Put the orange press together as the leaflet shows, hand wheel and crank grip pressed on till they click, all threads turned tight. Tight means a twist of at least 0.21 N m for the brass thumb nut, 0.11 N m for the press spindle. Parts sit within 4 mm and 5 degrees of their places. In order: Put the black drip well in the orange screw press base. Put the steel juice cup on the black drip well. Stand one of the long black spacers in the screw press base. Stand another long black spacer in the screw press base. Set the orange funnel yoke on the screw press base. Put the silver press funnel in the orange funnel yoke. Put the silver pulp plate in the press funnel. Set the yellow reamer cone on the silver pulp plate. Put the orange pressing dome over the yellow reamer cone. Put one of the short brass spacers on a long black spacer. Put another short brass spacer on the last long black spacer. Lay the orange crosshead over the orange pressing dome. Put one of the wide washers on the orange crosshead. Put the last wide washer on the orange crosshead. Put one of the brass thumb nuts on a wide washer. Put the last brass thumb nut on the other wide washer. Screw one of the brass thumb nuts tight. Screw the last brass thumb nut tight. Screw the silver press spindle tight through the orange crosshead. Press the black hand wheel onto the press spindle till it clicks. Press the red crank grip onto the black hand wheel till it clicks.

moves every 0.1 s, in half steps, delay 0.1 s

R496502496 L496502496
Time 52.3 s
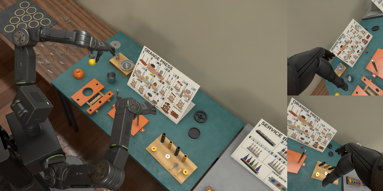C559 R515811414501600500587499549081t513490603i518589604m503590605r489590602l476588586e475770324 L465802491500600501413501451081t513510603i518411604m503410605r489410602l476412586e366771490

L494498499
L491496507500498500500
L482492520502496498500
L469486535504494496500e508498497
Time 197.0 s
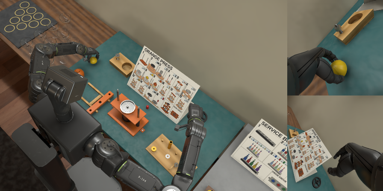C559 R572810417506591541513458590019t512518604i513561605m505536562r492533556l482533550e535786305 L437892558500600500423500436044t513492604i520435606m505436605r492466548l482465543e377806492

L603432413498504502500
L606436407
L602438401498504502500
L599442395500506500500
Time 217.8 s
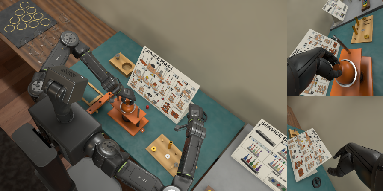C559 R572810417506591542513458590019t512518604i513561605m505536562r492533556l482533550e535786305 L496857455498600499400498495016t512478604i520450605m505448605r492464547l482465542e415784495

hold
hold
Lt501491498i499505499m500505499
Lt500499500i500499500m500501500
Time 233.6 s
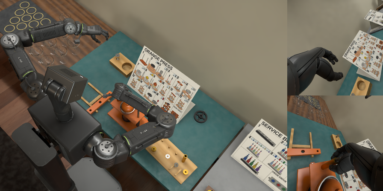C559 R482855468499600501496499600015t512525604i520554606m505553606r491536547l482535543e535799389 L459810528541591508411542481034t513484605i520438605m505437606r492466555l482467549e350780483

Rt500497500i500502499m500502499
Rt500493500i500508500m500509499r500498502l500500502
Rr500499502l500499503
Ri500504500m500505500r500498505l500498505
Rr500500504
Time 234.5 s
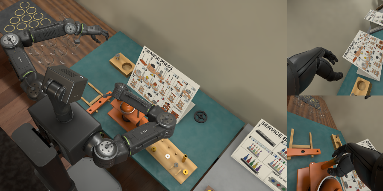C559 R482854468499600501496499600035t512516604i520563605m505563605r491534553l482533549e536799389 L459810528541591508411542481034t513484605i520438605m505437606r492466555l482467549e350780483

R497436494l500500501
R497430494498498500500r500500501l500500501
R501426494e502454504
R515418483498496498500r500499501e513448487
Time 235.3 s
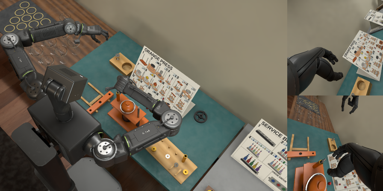C559 R487832463499600501493499600038t512514604i520565605m505565605r491533556l482533550e540785385 L459810528541591508411542481034t513484605i520438605m505437606r492466555l482467549e350780483

R614492404498494500500e545502366
R618504402e534506363
R616512402498496500500e523510366
R616522402498496500500e511516371
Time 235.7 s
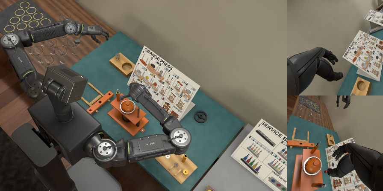C559 R505830450499600501490499600038t512514604i520565605m505565605r491533556l482533550e547783364 L459810528541591508411542481034t513484605i520438605m505437606r492466555l482467549e350780483

R616530402e503514373
R614540400500496500500
R610550400
R606556403500498498500
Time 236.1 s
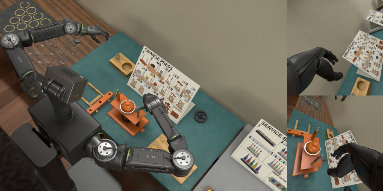C559 R522834436499600500488499599038t512514604i520565605m505565605r491533556l482533550e548785341 L459810528541591508411542481034t513484605i520438605m505437606r492466555l482467549e350780483

R604560403
R602562403
R602564403500498498500
R600564403
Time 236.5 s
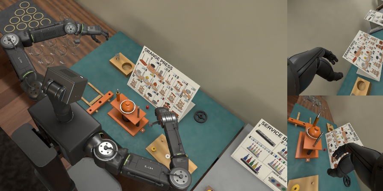C559 R539843422499600500487499599038t512514604i520565605m505565605r491533556l482533550e544788323 L459810528541591508411542481034t513484605i520438605m505437606r492466555l482467549e350780483

R600566403500496498500
R598568401
R598568403
R598570401500496498500
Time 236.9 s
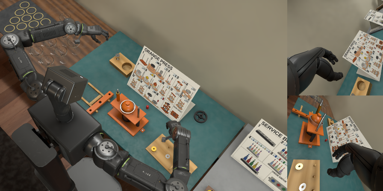C559 R554853407499600501486499599038t512514604i520565605m505565605r491533556l482533550e539789312 L459810528541591509411542481034t513484605i520438605m505437606r492466555l482467549e350780483

R596570401
R592570404500496498500
R585568410
R564566432e524526546
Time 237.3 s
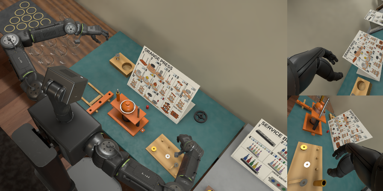C559 R569863393499600501484499599038t512514604i520565605m505565605r491533556l482533550e537790308 L459810528541591509411542481034t513484605i520438605m505437606r492466555l482467549e350780483

R542562454500498498500
R522544476
R507526487
R499512494
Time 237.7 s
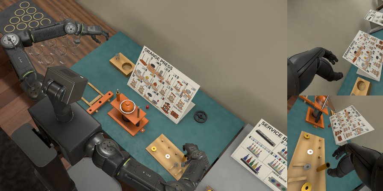C559 R576872386500600501483499599038t512514604i520565605m505565605r491533556l482533550e538792310 L459810528541591509411542481034t513484605i520438605m505437606r492466555l482467549e350780483

hold
hold
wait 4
R496500500
hold
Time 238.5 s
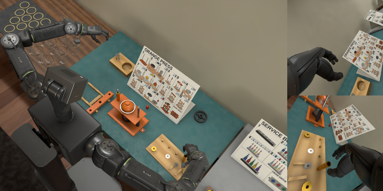C559 R576873386500600501483499599038t512514604i520565605m505565605r491533556l482533550e538792310 L459810528541591509411542481034t513484605i520438605m505437606r492466555l482467549e350780483

hold
hold
hold
R496514498i500499500m500499500
R496530500498500500500t501505499i500498500m500498499r500500499
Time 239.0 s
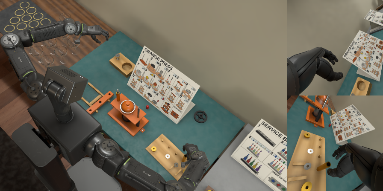C559 R576873386500600501483499599038t512514604i520565605m505565605r491533556l482533550e538792310 L459810528541591509411542481034t513484605i520438605m505437606r492466555l482467549e350780483

R496544500t500502500m500498500
R496550500t500502500i500499500
R496548498t501507500i499497500m500496500r500500499l500500499
R496544498t500499500i500500501m501500500r500500501l501500500
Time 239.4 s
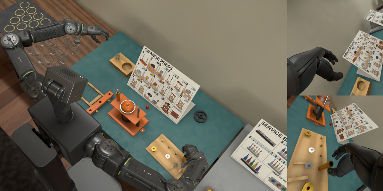C559 R576878387500600500483500599034t512517604i520563605m505563605r491533555l482533550e539794312 L459810528541591509411542481034t513484605i520438605m505437606r492466555l482467549e350780483

R496532496t500505499i500497500m500497499r500501500
Rt500497500i500499500m501500500r500500501l500500501
hold
Rm500500501
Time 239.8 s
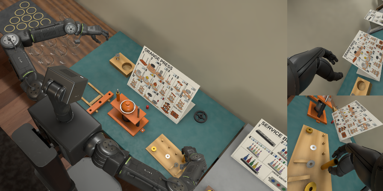C559 R576883387500600500483500599028t513520604i520561605m505561605r492534555l482533550e540797314 L459810528541591509411542481034t513484605i520438605m505437606r492466555l482467549e350780483

hold
hold
Rt500504500i500495500m500495500
Rm500494500
Ri500495500m500494500
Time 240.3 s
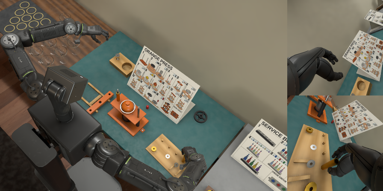C559 R576884387500600500483500599026t513519604i520558605m505558606r492533556l482533550e540797314 L459810528541591509411542481034t513484605i520438605m505437606r492466555l482467549e350780483

Rt500503500i500495500m500494500
Rt500503501i500495500m500494500
Ri500495500m500494500
Rt500504500i500495500m500494500
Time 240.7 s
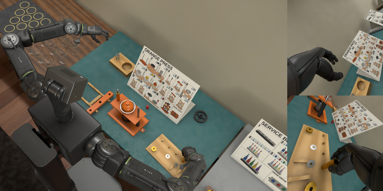C559 R576884387500600500483500599016t513523605i520552605m505551606r492533556l482533550e540797314 L459810528541591509411542481034t513484605i520438605m505437606r492466555l482467549e350780483

Rt500501499i500495500m500499499
Rt500503499i500498500m500498499
Rt500509498i500498499m500496498r500500499l501500499
Rt501514497i499496498m500493498r500500497l501500498
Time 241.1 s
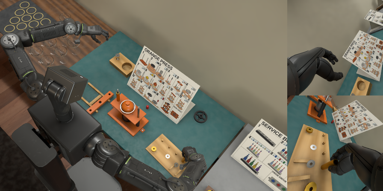C559 R576884387500600500483500599014t513523605i520549606m505549606r492533556l482533550e540797314 L459810528541591509411542481034t513484605i520438605m505437606r492466555l482467549e350780483

hold
Ri499495498m499493497l501500498
Rr500500498l501500498
Rr500500498
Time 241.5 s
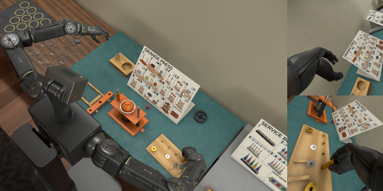C559 R576884387500600500483500599012t513525605i520550605m505549606r492533553l483533548e540797314 L459810528541591509411542481034t513484605i520438605m505437606r492466555l482467549e350780483

Rr500500498l500500498
hold
Rr500500498l500500498
hold
R498490498r500500498l500501498
R498472498
R492450503
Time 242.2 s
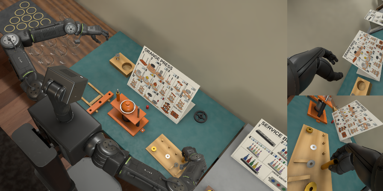C559 R576883387500600500483500599012t513525605i520550605m505549606r492533549l482533544e540797314 L459810528541591509411542481034t513484605i520438605m505437606r492466555l482467549e350780483

R481430512i499494498r500501499l500501499
R462416527500498500500
R442408547t501514496i498493498m500493497r500501499
R425404561t501515495i498493497m500492496r500501499
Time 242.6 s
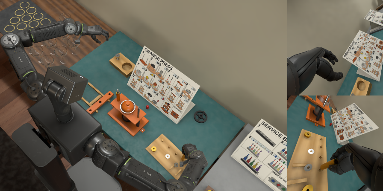C559 R574875389500600500483500599012t513525605i520549605m505549606r492534548l482535543e538793311 L459810528541591509411542481034t513484605i520438605m505437606r492466555l482467549e350780483

R416404569500498500500t501516495i498492497
R412404572r500501500e523486538
R410404572500496500500r499501500
R408402570
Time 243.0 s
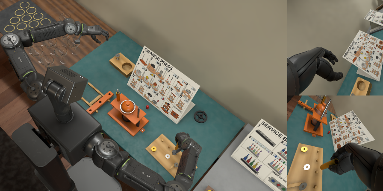C559 R563860399500600499482501598011t513525605i520549605m505549606r492535547l482535543e538789309 L459810528541591509411542481034t513484605i520438605m505437606r492466555l482467549e350780483

R406404568
R403404567500498502500
R401406565500496502500
R399406563
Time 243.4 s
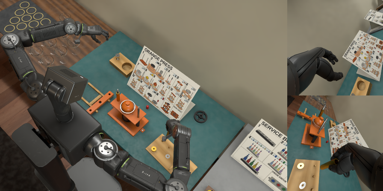C559 R549845410501600499480501598011t513525605i520549605m505549606r491535547l482535543e539787312 L459810528541591509411542481034t513484605i520438605m505437606r492466555l482467549e350780483

R397408559500496500500
R395408559500494500500
R393410559e537472605
R393414563498494502500e535464623
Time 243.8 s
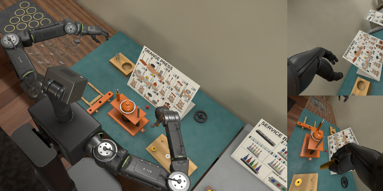C559 R534831420501600499478501598011t513525605i520549605m505549606r491535547l482535543e543784319 L459810528541591509411542481034t513484605i520438605m505437606r492466555l482467549e350780483

R391422568498492502500e530460636
R398442577498490500500
R413474588498490500500
R437508582500490500500
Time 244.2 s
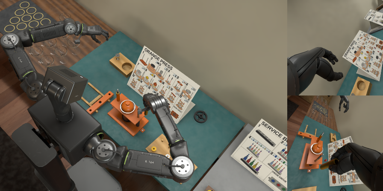C559 R519819430500600498475502597011t513525605i520549605m505549606r491535547l482535543e547778335 L459810528541591509411542481034t513484605i520438605m505437606r492466555l482467549e350780483

R461536560
R481544532
hold
R496520498
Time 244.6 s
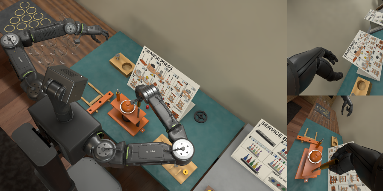C559 R511821442501600497471503596011t513525605i520549605m505549606r491535547l482535543e548778349 L459810528541591508411542481034t513484605i520438605m505437606r492466555l482467549e350780483

hold
hold
hold
hold
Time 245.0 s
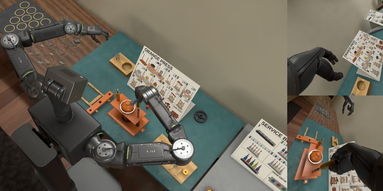C559 R511823442500600498470502595011t513525605i520549605m505549606r491535547l482535543e549779350 L459810528541591509411542481034t513484605i520438605m505437606r492466555l482467549e350780483

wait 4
R497500494
hold
hold
hold
R498510496498500498500
R497520494
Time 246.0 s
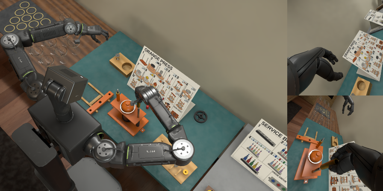C559 R511823442501600498470502596011t513525605i520549605m505549606r491535547l482535543e549779350 L459810528541591508411542481034t513484605i520438605m505437606r492466555l482467549e350780483

R497526494
R497528494500500498500
R497528494
R498530496
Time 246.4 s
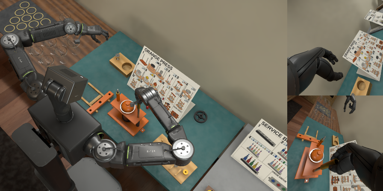C559 R511827441501600497470503595011t513525605i520549605m505549606r491535547l482535543e549780350 L459810528541591508411542481034t513484605i520438605m505437606r492466555l482467549e350780483

R496532496
R496536496e500514522
R496548496
R497568494
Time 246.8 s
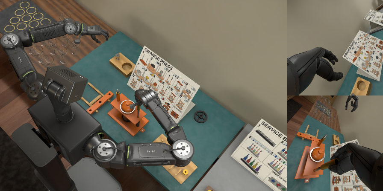C559 R511831442502600498470503595011t513525605i520549605m505548605r491535547l482535543e549782350 L459810528541591509411542481034t513484605i520438605m505437606r492466555l482467549e350780483

R499588494
R500598496
R499602494
R497592494
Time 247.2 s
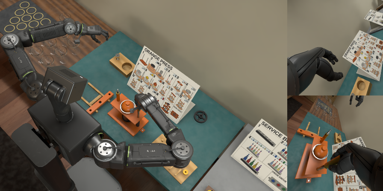C559 R511843442502600497470503595011t513525605i520549605m505548605r491535547l482535543e549787351 L459810528541591508411542481034t513484605i520438605m505437606r492466555l482467549e350780483

R495574492
R493554493
R495534492
hold
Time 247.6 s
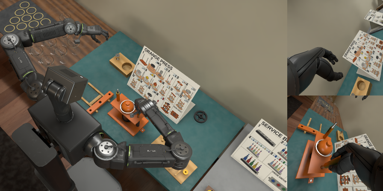C559 R511854442502600498470503595011t513525605i520549605m505548605r491535547l482535543e548793351 L459810528541591509411542481034t513484605i520438605m505437606r492466555l482467549e350780483

hold
hold
hold
Rt502512497i499494498m500495498
R496502494t501504499i500498499m500498499
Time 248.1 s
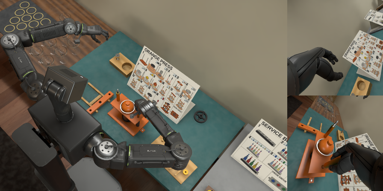C559 R511855442502600498470503596011t513525605i520549605m505548605r491535547l482535543e548794351 L459810528541591508411542481034t513484605i520438605m505437606r492466555l482467549e350780483

R496500494t500499500i500501500m500501500
Rt500499500i500501500m500501500
Rt500498500i500502500m500502500
Rt500497500i500502500m500502500
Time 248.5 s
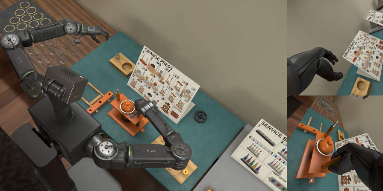C559 R511855441502600498471503596015t513523605i520551605m506550606r491535547l482535543e548794351 L459810528541591508411542481034t513484605i520438605m505437606r492466555l482467549e350780483

Rt500495500i500506500m500507499r500500501l500500501
Rt500494500i500508500m500511499r500499504l501498502
Rt500497500m500508500r500499503l500499504
Rr500499505l500499503
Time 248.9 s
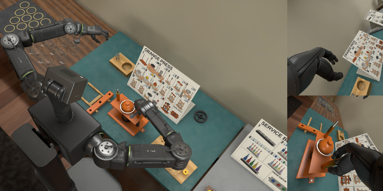C559 R511855441502600498471503596028t513518605i520558605m506559605r491535550l482534544e548794352 L459810528541591508411542481034t513484605i520438605m505437606r492466555l482467549e350780483

hold
Rr500500504l500500501 Lt500503501i500496501m500499500r500500501
Rr500500502l501500501 Lt500511501i500487502m500492501r500502510l501502505
Rr500500502l501500501 Lt500520500i499482501m499482501r499494532l501500522
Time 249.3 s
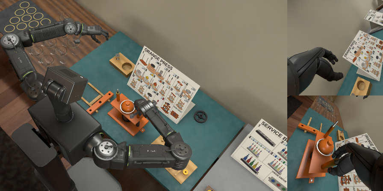C559 R511855441502600498471503596030t512518605i520560605m506561605r491534554l481533547e548794352 L459810528541591508411542481038t513486605i520435606m505436606r492467556l482467550e350780483

Rl500500501 Lt500522498i498479498m499477500r497465545l498480539
Rl500500501 Lt500516497m499482498r498442534l493451532
Rl500500501 Lm499490498l493449514
Rl501500501 Lr500478500l497469499
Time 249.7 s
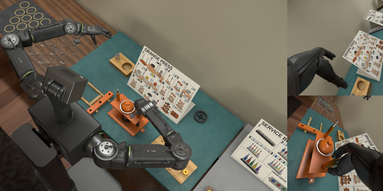C559 R511855441502600498471503596030t512518605i520560605m506561605r491534556l482533549e548794352 L459810528541591508411542481081t513508604i518414605m504413606r489425604l478436592e350780483

Lt500502500i500497499r500492498l500487496
Rl500500501
Ll500496498
L497500492t500494501i500502500m500502500r500502500l500499500
R496488494 L497514484500506502500t500490501i500508501m500508500r500508500l500505502
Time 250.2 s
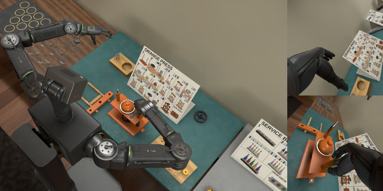C559 R511855441502600498471503596030t512518605i520560605m506561605r491534556l482533550e548794352 L459810528541591508411542481081t513511603i518411604m503411605r489410602l477414587e350780483

R496470494 L493532470501512506500i500513501m500512500r500513500l500508504
R496450496 L492562453499524510500t500493500i500506500m500511500
R496436496e502468518 L490588435499532516500t500495500i500505500m500505500l500504502
R498430496e502460518 L489608423500540518500t500495500i500501500m500501500
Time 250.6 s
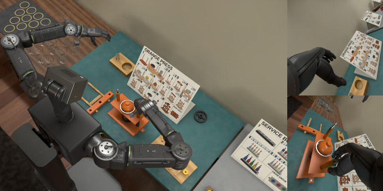C559 R511851441502600498471503596030t512518605i520560605m506561605r491534556l482533550e548792351 L459814525540592507410540486066t513501604i518422605m503422605r489422602l476420590e350781483

R502426496e501464514 L489620415500544520500t500498500i500502500m500501500
R527428488506504501500e501468488 L486624409500548522500
R558430475512510503500 L486626407502548524500
R591436462519518506500 L486626407504548524500
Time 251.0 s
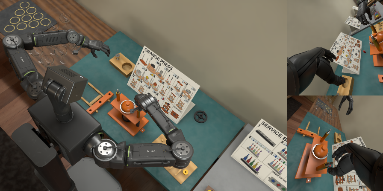C559 R512840441502600498471502596030t512518605i520560605m506561605r491534556l482533550e549786350 L457831514531595499405531506061t513497604i518424605m503424605r489423602l476422591e351783484

R612440452523522506500 L488626407504548522500
R626442449527526506500 L488628407506548522500e584520545
R630442449529526506500 L488628407508548521500e590522544
R632444448528528504500 L486630407510548521500e596524544
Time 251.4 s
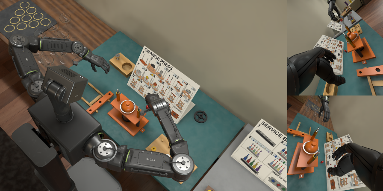C559 R527830436499600509481491598030t512518605i520560605m506561605r491534556l482533550e547784333 L455850500519598495407520531060t513497604i518424605m503424605r489423602l476422591e356786487

R632444448528528502500 L484628407510548521500e602530541
R632444448528528502500 L484626409510548519500e604538537
R632442448528528502500 L484622413512546519500e607542533
R628444449528526500500 L488610429509536515500e599544526
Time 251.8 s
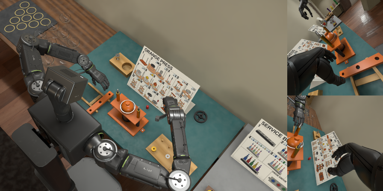C559 R547821429499597524495476597030t512518605i520560605m506561605r491534556l482533550e542784318 L454870487507600496416508554060t513497604i518424605m503424605r489423602l476422591e366789492

R624446451526526498500 L490592451507526509500e586542519
R607454457524522498500 L493562470504514506500e563538511
R585462465518518498500 L493536485e543528506
R554474477512512499500 Le530522503
